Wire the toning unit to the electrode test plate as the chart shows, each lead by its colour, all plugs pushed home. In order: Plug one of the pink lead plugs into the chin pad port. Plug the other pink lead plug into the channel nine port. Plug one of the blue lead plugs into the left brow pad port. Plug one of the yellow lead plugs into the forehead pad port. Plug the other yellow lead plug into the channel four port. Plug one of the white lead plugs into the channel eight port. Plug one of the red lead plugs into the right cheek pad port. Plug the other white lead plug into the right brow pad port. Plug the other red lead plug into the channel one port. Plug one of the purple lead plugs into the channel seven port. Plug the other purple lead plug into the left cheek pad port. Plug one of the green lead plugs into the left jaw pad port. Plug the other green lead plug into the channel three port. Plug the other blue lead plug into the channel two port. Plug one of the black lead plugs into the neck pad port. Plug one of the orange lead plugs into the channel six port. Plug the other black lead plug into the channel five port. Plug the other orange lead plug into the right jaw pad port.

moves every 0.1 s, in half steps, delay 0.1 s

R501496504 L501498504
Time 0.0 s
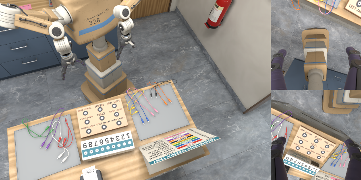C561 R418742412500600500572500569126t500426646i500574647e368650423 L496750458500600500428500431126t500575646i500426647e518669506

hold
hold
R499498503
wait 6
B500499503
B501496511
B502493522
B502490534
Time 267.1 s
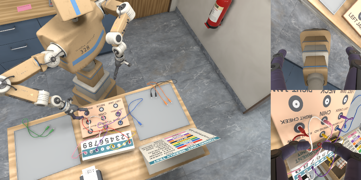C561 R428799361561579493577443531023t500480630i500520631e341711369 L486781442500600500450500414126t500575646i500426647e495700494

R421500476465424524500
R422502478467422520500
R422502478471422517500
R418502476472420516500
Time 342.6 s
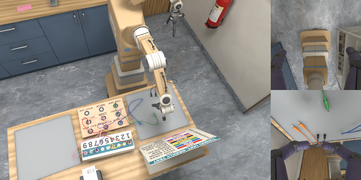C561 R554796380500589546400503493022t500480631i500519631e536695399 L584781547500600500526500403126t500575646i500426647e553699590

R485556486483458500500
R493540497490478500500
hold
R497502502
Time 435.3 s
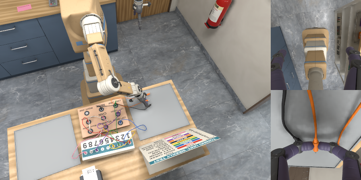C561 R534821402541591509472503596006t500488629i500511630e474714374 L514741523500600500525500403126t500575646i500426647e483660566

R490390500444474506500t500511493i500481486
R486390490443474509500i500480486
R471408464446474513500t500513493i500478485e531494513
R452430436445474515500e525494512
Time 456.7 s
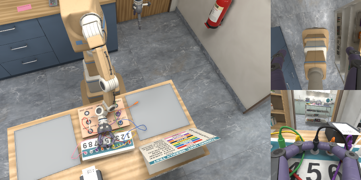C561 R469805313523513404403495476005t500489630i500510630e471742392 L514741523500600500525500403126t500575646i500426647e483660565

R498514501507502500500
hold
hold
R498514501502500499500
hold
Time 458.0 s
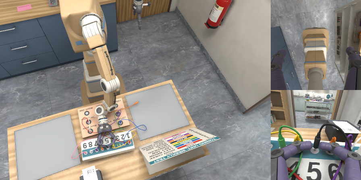C561 R469805314522517404403495477014t500484630i500515630e473739390 L514741523500600500525500403126t500575646i500426647e483660566

Rt500494500
hold
Rt500495501
Rt500496502
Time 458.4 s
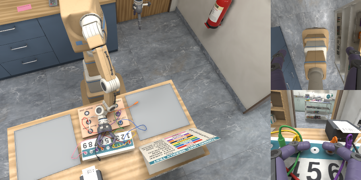C561 R469805314522517404403495477023t500481629i500520630e473739390 L514741523500600500525500403126t500575646i500426647e483660566

Ri500501501
Rt500497503
Ri500500501
R499498498e498492489
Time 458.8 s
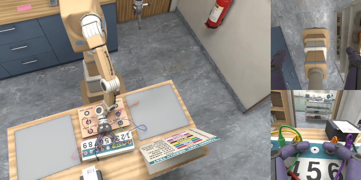C561 R469805314522517404403496476024t500480629i500520631e473739390 L514741523500600500525500403126t500575646i500426647e483660566

Ri500499500e492482477
Rt500498502e488476472
R500498500e485474471
Re485474474
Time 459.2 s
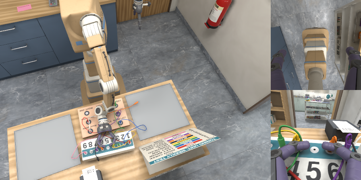C561 R469805314522517404403495477022t500480630i500519631e471736386 L514741523500600500525500403126t500575646i500426647e483660566

Re484476477
Ri500499500e484478480
R496490515
R490478536
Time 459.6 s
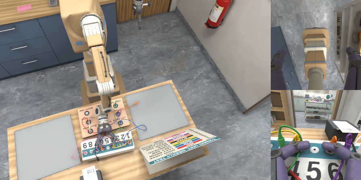C561 R469805314522517404403495477021t500481630i500518631e467731381 L514741523500600500525500403126t500575646i500426647e483660566

R488456547503500501500t500499501
R486432551506500501500t500501499
R488410539513500501500t500502499
R493392522520500501500t500502499
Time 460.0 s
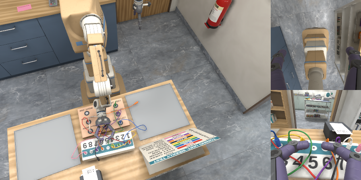C561 R466795323521521405403496477022t500479631i500518631e465721374 L514741523500600500525500403126t500575646i500426647e483660566

R498384516526498502500
R503386519527498504500
R500400539527500504500
R492418563528502505500
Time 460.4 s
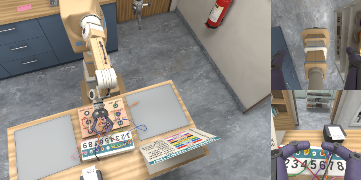C561 R466772327522539411403498476021t500481631i500518631e473690369 L514741523500600500525500403126t500575646i500426647e483660566

R486442579528502505500e578446544
R484470581524502503500e550474531
R487486567518502502500e523484516
R490492543511500502500e517494510
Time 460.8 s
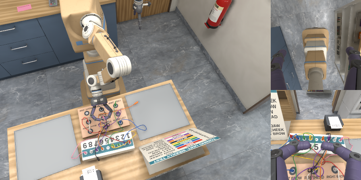C561 R464763344519557420403500476021t500481631i500518631e488677377 L514741523500600500525500403126t500575646i500426647e483660566

R493494529507500500500e551516533
R495500525507500500500e568534543
R498504518e541524532
hold
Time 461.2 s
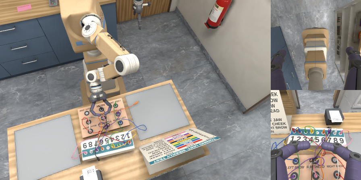C561 R463763350519561423403500476021t500481631i500518631e497680383 L514741523500600500525500403126t500575646i500426647e482660566

R495498503
hold
hold
hold
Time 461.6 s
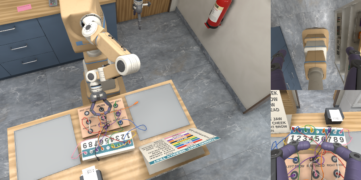C561 R463763350519562424403501476021t500481631i500518631e498682383 L514741523500600500525500403126t500575646i500426647e483660566

hold
R497498499500502500500
R499502491501506497500
R498506479500512493500e496490501
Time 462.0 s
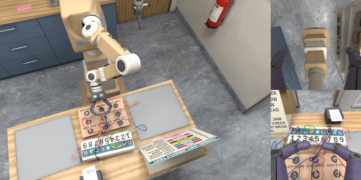C561 R463763349518562423403501478021t500481631i500518631e499681384 L514741523500600500525500403126t500575646i500426647e483660566

R500510468499520488500e491482497
R502512457500528486500e487476495
R503514447499536481500e486474490
R502514438500544476500e483472492
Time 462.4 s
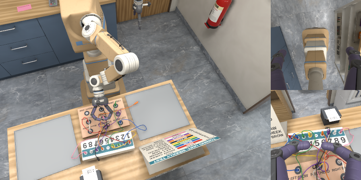C561 R464766341511560421401510494021t500481631i500518631e497678382 L514741523500600500525500403126t500575646i500426647e483660566

R502512436501552473500e480472492
R505510432502560467500e472468487
R504508435501568463500e464474483
R504506442504574459500e466480485
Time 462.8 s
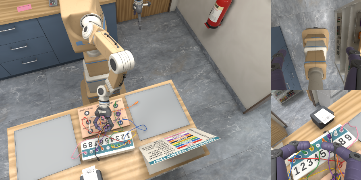C561 R465770326492561421411532534021t500481631i500518631e491673380 L514741523500600500525500403126t500575646i500426647e483660566

R505504451506580455500e463482484
R509502463508584451500e459486482
R511500478512588451500e455492480
R519500492516592448500e456496481
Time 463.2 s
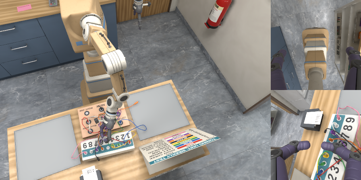C561 R466772317470571436462552576021t500481631i500518631e483668377 L514741523500600500525500403126t500575646i500426647e483660566

R526498506520590450500e462506483
R535494520524588453500e464512483
R543490529528586452500e467514484
R550482534532580454500e471516486
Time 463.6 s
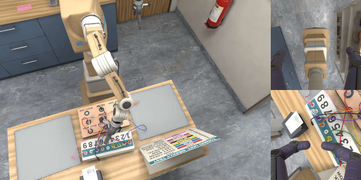C561 R474772319469591471538540584021t500481631i500518631e474668373 L514741523500600500525500403126t500575646i500426647e483660567

R554474536534572458500e475518488
R556470537535566462500e481524489
R555464535534558465500
R550462531532548469500
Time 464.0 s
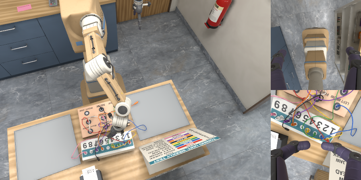C561 R487767327492600506584503555021t500481631i500518631e467670370 L514741523500600500525500403126t500575646i500426647e483660567

R541462525528540474500
R532466522525530480500
R523472516519520485500
R512480511512512489500
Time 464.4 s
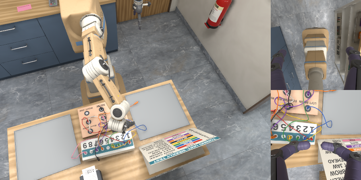C561 R497759332514596525594479528021t500481631i500518631e464673369 L514741523500600500525500403126t500575646i500426647e483660567

hold
R496496505
hold
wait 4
R494498506
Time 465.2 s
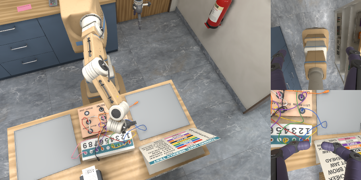C561 R498758332518594528594475524021t500481631i500518631e464674369 L514741523500600500525500403126t500575646i500426647e483660567

hold
hold
hold
B497498500
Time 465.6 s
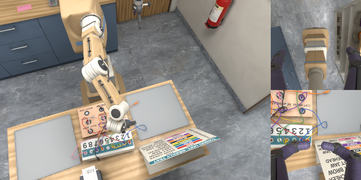C561 R498758333518594528594475524021t500481631i500518631e464673369 L514741523500600500525500403126t500575646i500426647e483660567

B491495500
B483491500
B474487500
B468483500
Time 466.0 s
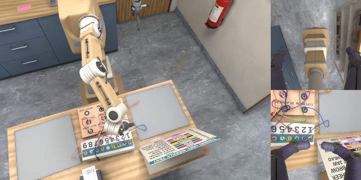C561 R494758329518594527594475524021t500481631i500518631e460674366 L510741519500600500525500403126t500575646i500426647e479660563

B463481499
B457478499
B454476499
B455476499
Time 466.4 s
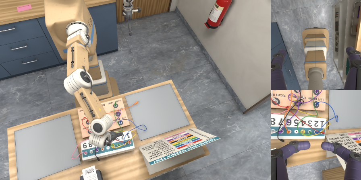C561 R479758316518594528594475524021t500481631i500518631e447674353 L495741506500600500525500403126t500575646i500426647e466660551

B455476499
B457477499
B460479499
B465482499
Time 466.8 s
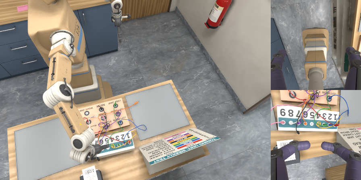C561 R462758300518594528594475523021t500481631i500518631e430673338 L479741491500600500525500403126t500575646i500426647e450660536

B471485500
B479489500
R499496506 B487493499
hold
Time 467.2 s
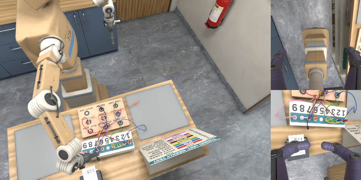C561 R452758292519594528594475523021t500481631i500518631e419673329 L469741482500600500525500403126t500575646i500426647e439660527

hold
hold
hold
hold
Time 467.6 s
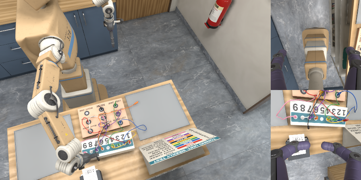C561 R452758292518594527594475523021t500481631i500518631e418673328 L470741482500600500525500403126t500575646i500426647e438660526

hold
hold
hold
hold
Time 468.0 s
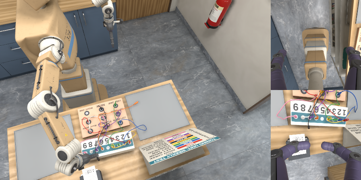C561 R452758291518594528594475523021t500481631i500518631e418673328 L469741482500600500525500403126t500575646i500426647e438660525

hold
R495498503
R495504503e507516500 L496504501e499508491
R496516505e509528499 L496518501e499520491
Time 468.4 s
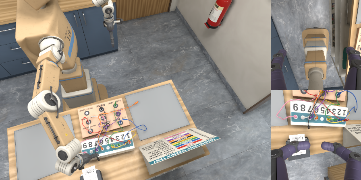C561 R452758291518594527594475523021t500481631i500518631e418673328 L469741482500600500525500403126t500575646i500426647e438660525

R498528504e509540499 L497530502e500534493
R497538502e509548499 L497540502e501542494
R496550505e509556499 L497548502e503546493
R496546505e509552499 L495544503e503544493
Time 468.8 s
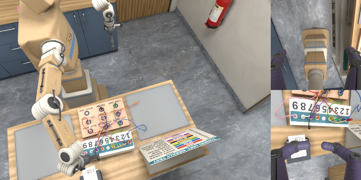C561 R452766291518594528594475523021t500481631i500518631e418681328 L470749482500600500525500403126t500575646i500426647e438666525

R495534503e507544500 L494536502e500538493
R495532503e507542500 L497534502e500538493
R496528505e507540500 L497530502e499536491
R496532505e508542502 L497534502e499538491
